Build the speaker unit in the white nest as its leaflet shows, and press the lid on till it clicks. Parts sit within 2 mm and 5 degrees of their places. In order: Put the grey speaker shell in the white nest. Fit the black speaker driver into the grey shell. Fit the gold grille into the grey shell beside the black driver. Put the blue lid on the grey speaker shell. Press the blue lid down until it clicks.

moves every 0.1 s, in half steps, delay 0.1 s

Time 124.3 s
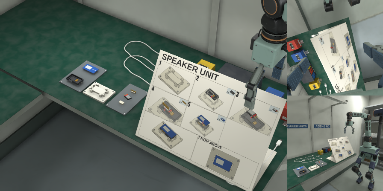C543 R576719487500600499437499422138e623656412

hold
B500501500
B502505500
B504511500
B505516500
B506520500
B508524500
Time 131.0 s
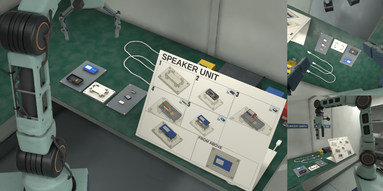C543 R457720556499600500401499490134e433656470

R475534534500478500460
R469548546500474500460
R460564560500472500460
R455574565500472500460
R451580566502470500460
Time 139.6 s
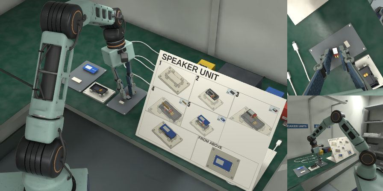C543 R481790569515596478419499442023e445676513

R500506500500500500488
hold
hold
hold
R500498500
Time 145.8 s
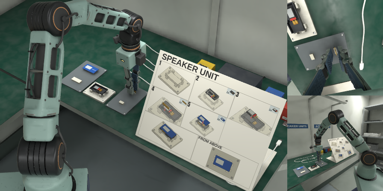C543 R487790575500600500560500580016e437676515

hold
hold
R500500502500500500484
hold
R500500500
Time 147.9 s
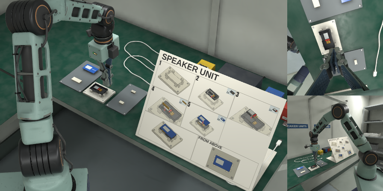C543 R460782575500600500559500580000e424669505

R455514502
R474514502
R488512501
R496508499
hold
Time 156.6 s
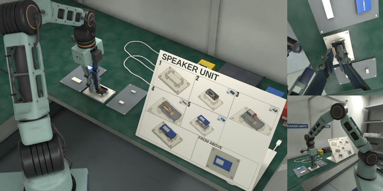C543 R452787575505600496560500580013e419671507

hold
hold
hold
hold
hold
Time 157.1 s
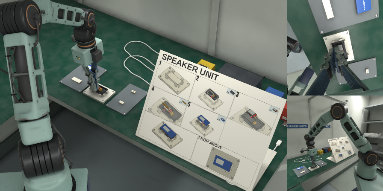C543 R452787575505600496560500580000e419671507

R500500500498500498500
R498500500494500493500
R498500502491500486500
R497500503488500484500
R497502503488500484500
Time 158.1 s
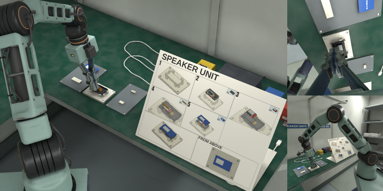C543 R451787575518597486560500580000e412675512

hold
R500500500502500502517
R502496500508500510500
R503490497512500516500
R503490497509500512500
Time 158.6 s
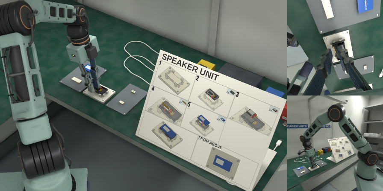C543 R451786575512599491560500580019e416672509

R500496500
hold
hold
R512500516506500509500
R523500530512500516500
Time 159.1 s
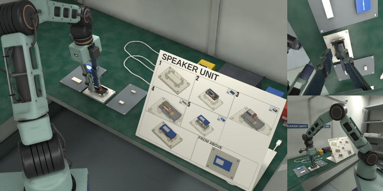C543 R452785576507600494560500580019e418672509

R527502529511500514500
R514506519508500508500
R506508511
R503508503
R500506500
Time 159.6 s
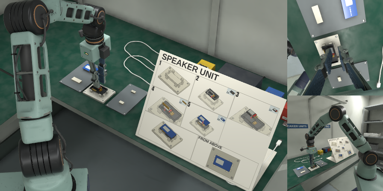C543 R456787581500600500560500580019e423673511

R500504498
R497504495
R496504493
R497502495
R497502495
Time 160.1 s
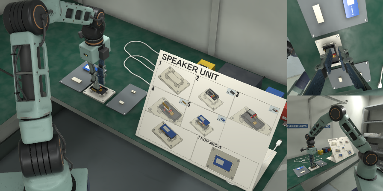C543 R455787580500600500560500580019e423672510

hold
hold
hold
R500492500
R498486498
R488486492503498497500
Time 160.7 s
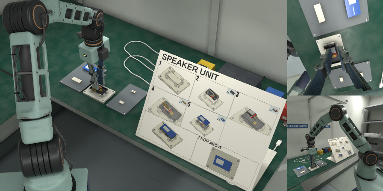C543 R455786579500600500561500580019e423671509

R479492486509496494518
R479496488512498491500
R486500491514500489500
R492506493514500489500
R497508497514500491500
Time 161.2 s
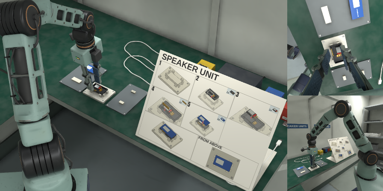C543 R451785577508599510559488580037e419666500

R498508498511500494500
R498506500
R500502500502500498500
hold
hold
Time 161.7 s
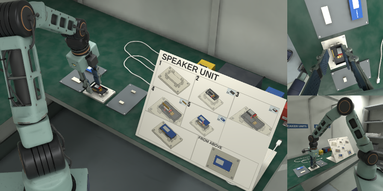C543 R451786576512598516558480579037e418665497

hold
R500504502
R500506502
R500506502
hold
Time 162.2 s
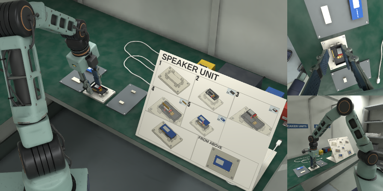C543 R451787577512598516558480579037e418665498

R500502498
R497502495
R497502495
R497500495
R497502497
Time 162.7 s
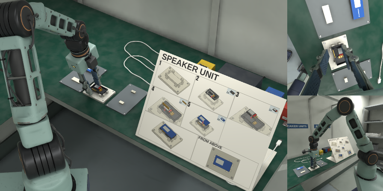C543 R450787576512598517558479579037e418665497

R497502497
hold
hold
hold
R500496500
R502492500500500500504
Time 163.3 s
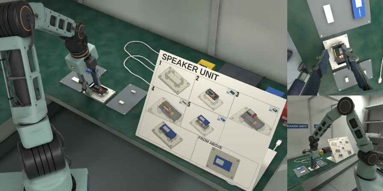C543 R450787575512598516558479579037e418665497

R506494501505500497500
R509500502509500494500
R506506501507500494500
R504508501505500497500
R502508500
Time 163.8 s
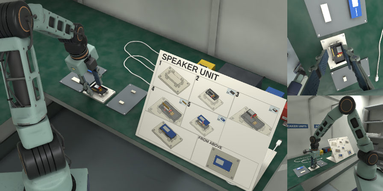C543 R451788575516596522557473578041e417664495

hold
R500502500
R500502500
R500502498
R497502497
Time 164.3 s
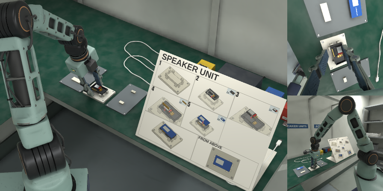C543 R451788575516596522557473577042e417664495

R497502497
R497502497
hold
R500502498
hold
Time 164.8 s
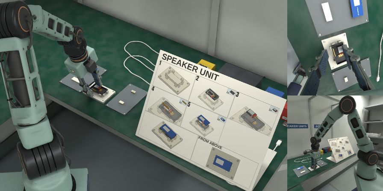C543 R451788575516596522557473577041e417664495

hold
R500502498
hold
R498500498
R497502497
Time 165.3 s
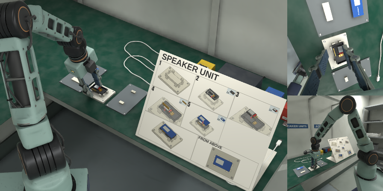C543 R451788574516596522557473577041e417664494

hold
R500502498
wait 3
R498502498
R497502497
hold
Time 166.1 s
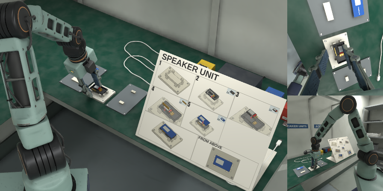C543 R450788573516596522557473577041e417663494

R498502498
hold
hold
R500502500
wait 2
R500496500
R502490502498500500500
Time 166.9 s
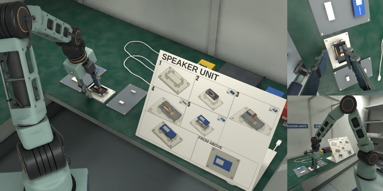C543 R450788573516596522557473577041e417663493

R511484506489500506500
R518484508479500515500
R523488511475500518500
R521492510477500517500
R516498507483500514500
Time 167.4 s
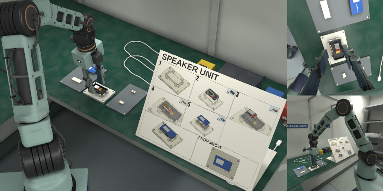C543 R454784575504600505559493580041e421667502

R509500504488500509500
R505500503
hold
R500500500
hold
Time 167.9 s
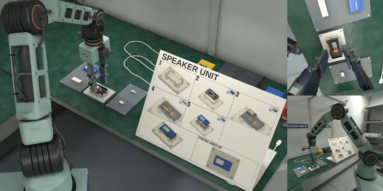C543 R456785576500600499559500581041e423670507

hold
R500508500
R498514500500500502500
R498516500
R500514500
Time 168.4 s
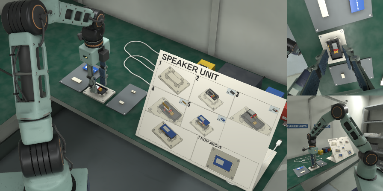C543 R455787576499600500559501581041e423670508

R500510500
hold
R502502500
R502502500502500500485
R500500500
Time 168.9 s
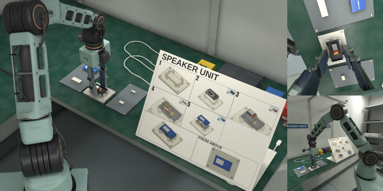C543 R456789576499600500559500581041e423671508

R498498500500500500500
R500500500
R500500500
R500494500
R500488500
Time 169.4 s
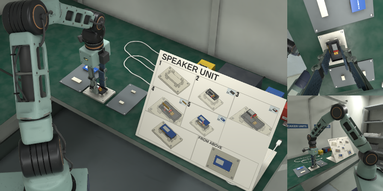C543 R455788576499600500559500581031e423671508

R500484498505500497500
R497480497510500492500
R497480495517500486500
R497484495524500480500
R495490495530500479500
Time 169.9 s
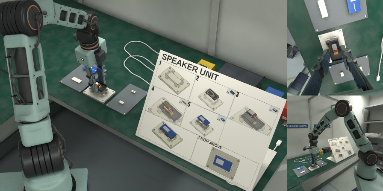C543 R455783575512598516558480579031e421665497

R495494495532500477500
R496500493530500477500
R494504493530500477500
R493506495530500477500
R493508495528500479500
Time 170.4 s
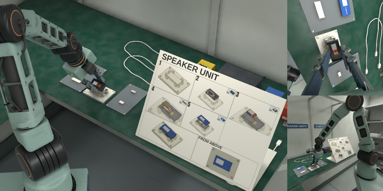C543 R454783573530586541551449570031e411661485

R493508495530502479500
R495506497530502477500
R495502497530500477500
R499502496526500480500
R500502498516500488500e435546504
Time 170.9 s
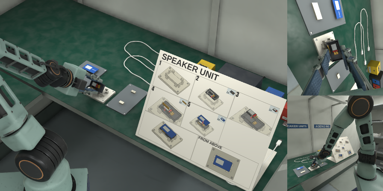C543 R453784572545564562538423552031e378676484

hold
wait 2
R500500500
hold
hold
R500500502491500506500
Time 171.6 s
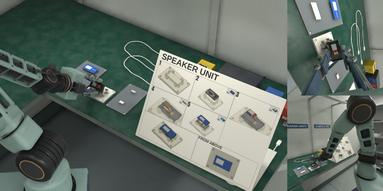C543 R453784572546562563537422550031e376678485

R501498504481500514500
R503496503474500520500
R503494503472500521500
R505492505470500521500
R508492507470500523500
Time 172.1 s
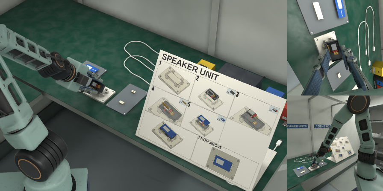C543 R453783573536580548548440564031e403663485

R506492507470498523500
R506494507470498523500e561500527
R505500505470500523500e536512541
R503506505470500523500
R505508505470500521500
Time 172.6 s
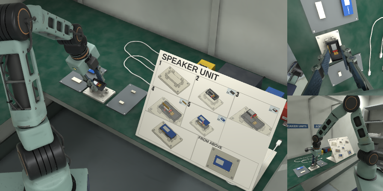C543 R455783575514597519557476578031e420663493

R505512505472500521500
R503514505477500517500
R503512503483500514500
hold
R502502500
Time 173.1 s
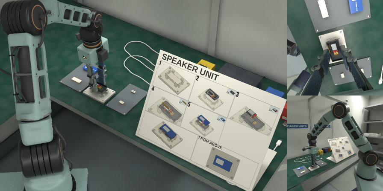C543 R455786576500600500559500581031e424670506

R500500498500500500500
hold
hold
hold
R500504500
R500510502498502500500
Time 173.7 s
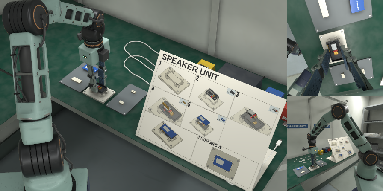C543 R455786576500600500559500581031e424670507

R500512500
R500510500500500500500
hold
R500506500
hold
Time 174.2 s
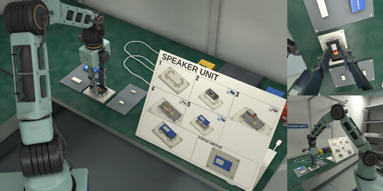C543 R455788576500600500559501580031e424671508

R500502500500500500510
R500502500500500500508
hold
hold
hold
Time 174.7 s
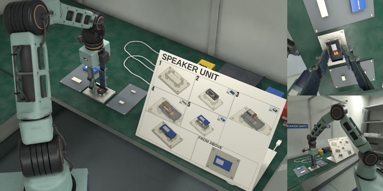C543 R455789576499600500559501580039e424671508

hold
R500486500
R498474502
R495470513
R492474528
R484480551
